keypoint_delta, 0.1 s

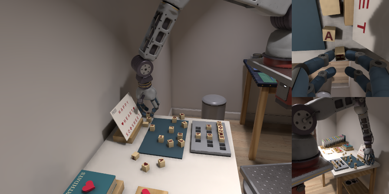R -11 463 888, 7 97 23, -95 0 30, 17, tips 19 -16 146, 18 17 146, -18 16 146, -18 -17 146. Base. Camera 491, -2 40 92, 100 6 0

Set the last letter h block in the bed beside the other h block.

R500498500484500505516500495t500503500i500497500m500498500r500503500 B500500500
